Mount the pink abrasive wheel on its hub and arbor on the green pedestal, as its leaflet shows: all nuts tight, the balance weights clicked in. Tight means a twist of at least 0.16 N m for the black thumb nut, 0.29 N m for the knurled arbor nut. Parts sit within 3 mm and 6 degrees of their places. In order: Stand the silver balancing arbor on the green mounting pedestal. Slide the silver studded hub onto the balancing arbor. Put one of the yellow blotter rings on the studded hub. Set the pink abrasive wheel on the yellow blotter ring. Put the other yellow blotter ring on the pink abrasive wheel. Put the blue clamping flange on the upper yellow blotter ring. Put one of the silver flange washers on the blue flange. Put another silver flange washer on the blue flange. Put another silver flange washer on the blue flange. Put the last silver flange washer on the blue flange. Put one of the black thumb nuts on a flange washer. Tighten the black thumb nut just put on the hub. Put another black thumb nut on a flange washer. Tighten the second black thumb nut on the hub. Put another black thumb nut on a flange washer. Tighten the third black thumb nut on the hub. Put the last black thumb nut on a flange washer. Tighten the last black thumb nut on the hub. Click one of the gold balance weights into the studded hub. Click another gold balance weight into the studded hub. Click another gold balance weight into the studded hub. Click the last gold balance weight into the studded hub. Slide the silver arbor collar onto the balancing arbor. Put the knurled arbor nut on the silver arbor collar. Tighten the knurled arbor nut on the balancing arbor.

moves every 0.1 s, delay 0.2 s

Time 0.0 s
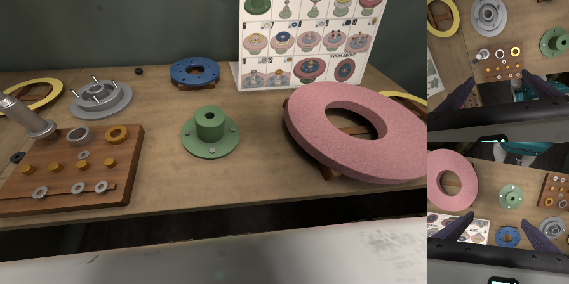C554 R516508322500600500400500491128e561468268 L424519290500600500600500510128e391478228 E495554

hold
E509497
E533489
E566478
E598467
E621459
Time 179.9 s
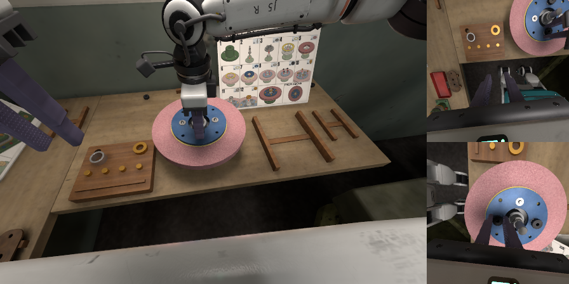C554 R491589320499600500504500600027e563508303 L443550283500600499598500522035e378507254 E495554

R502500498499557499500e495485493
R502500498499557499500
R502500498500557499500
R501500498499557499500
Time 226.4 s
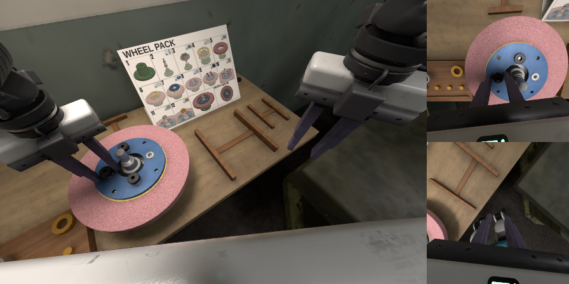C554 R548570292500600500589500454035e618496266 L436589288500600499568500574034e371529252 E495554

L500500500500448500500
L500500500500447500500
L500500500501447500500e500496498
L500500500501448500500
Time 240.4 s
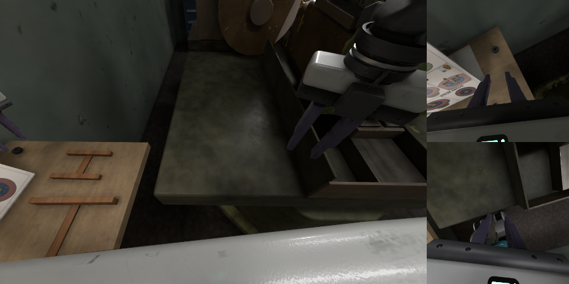C554 R548570292500600500589500454035e618496266 L343599318467594504528505596039e366535239 E495554

L462519514504486504500
L472519510504490503500
L483517507503493502500
L493510505
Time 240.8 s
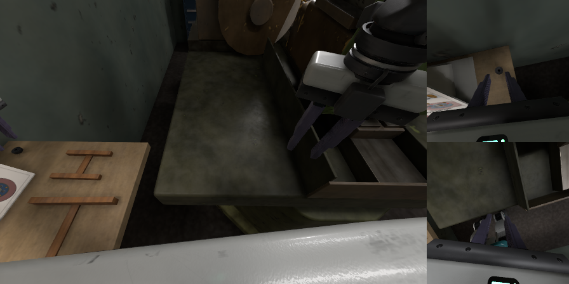C554 R548570292500600500589500454035e618496266 L325607323461592500505502600039e370538250 E495554

L499503503
hold
hold
L498506500
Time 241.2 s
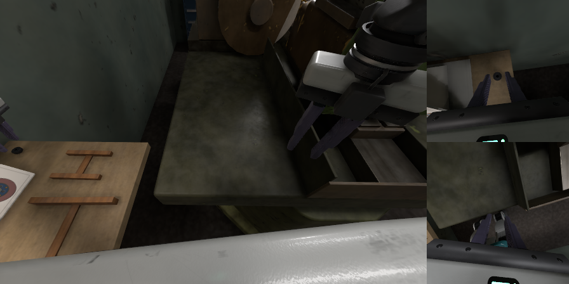C554 R548570292500600500589500454035e618496266 L322611324460592500501500600039e372540254 E495554

L497513499500500501500
L497516499
L497515499
L499513499
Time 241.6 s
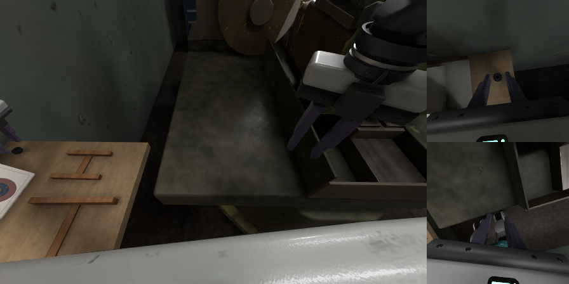C554 R548570292500600500589500454035e618496266 L321615324459591500501500600039e372541254 E495554

L500512500
L500507501
hold
hold
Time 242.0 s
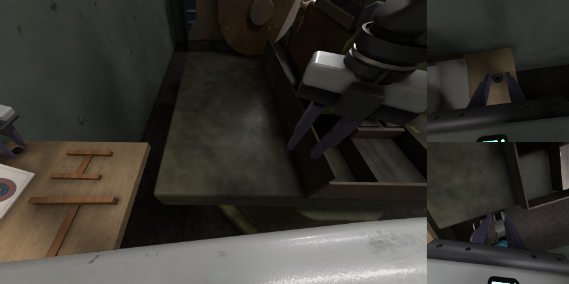C554 R548570292500600500589500454035e618496266 L320620324459591500501500600039e372543255 E495554

L500500499501500500460
hold
hold
hold
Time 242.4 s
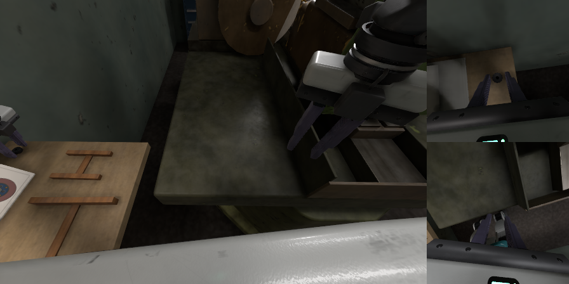C554 R548570292500600500589500454035e618496266 L320620324459591501501499600039e372544254 E495554

hold
hold
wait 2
R490496500500499500500 L503488501e499492499
R478491501500498500500 L507476503500500499500
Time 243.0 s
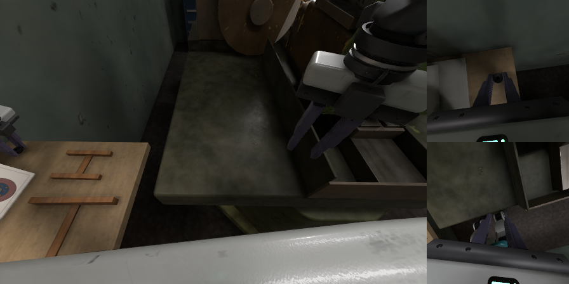C554 R548570292500600500589500454035e618496266 L320620324459591501501499600026e372544254 E495554

R468487502500497500500 L516470508500500496500
R461484503500497500500 L527468513499500494500
R458482503500497500500 L535467516499500493500
R457482503500496501500 L538469516499500492500
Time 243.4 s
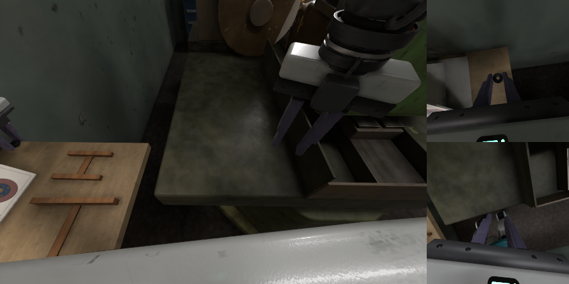C554 R537566293500600500590500457035e610491271 L326611327462593501501499600026e372541254 E495554

R456482503500496501500e460485509 L539469511500500491500
R456482503500497501500 L539468505500500491500e502488502
R458481502500497501500 L538468496499500491500e499487496
R461483502500496501500 L538467489499500491500e496488491
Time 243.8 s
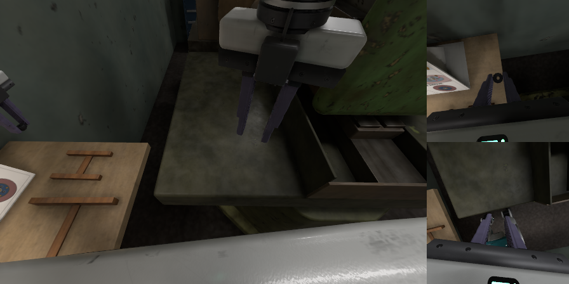C554 R517558294501600500593499462035e592481277 L343596332474597501501499600026e374535258 E495554

R469488502 L536468483499500491500
R478491502501498501500 L534469479499500490500
R489495501 L532471475500500491500
L530473473500500492500
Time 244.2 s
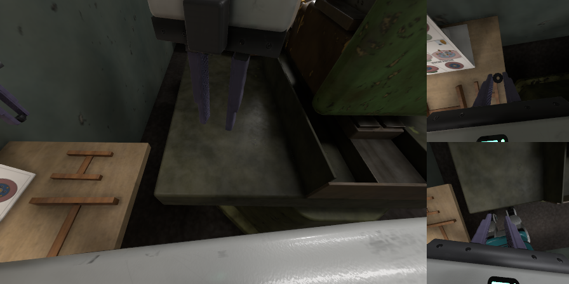C554 R502551295500600500594500466035e576478280 L359582327487599501501499600026e372530254 E495554

L524478478499499493500
R500500500500500500500 L516485485499499495500
L508493492499500497500
L502498497
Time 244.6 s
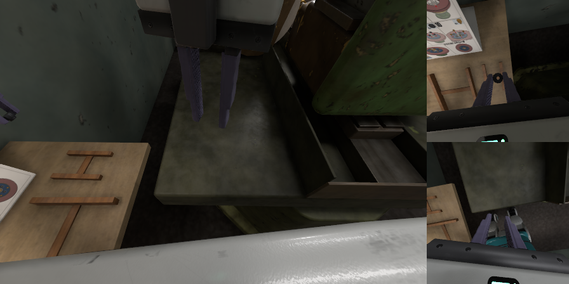C554 R500551295500600500594500467035e573478281 L371571317498600501501499600026e369529247 E495554

hold
hold
hold
hold
B500500501
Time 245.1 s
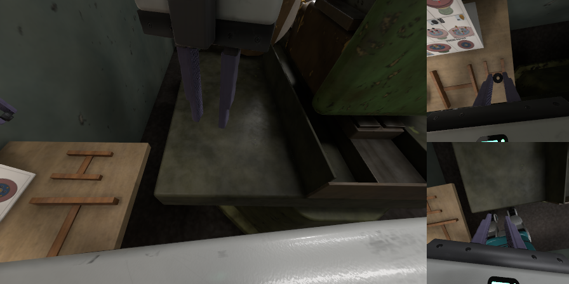C554 R500551295500600500594500467035e573477281 L372570316499600500501500600026e369528246 E495554

B499500506
B499500513
B499500519
B498500525
L499500499 B498500532
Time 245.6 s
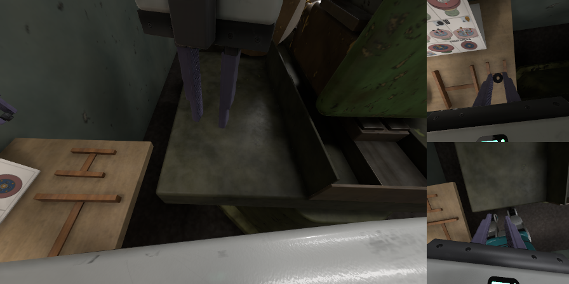C554 R500551295500600500594500467035e574477280 L372570316499600500501500600026e369528247 E495554

B498500538
R499500500 B497500543
B497500548
L500500499 B497500554
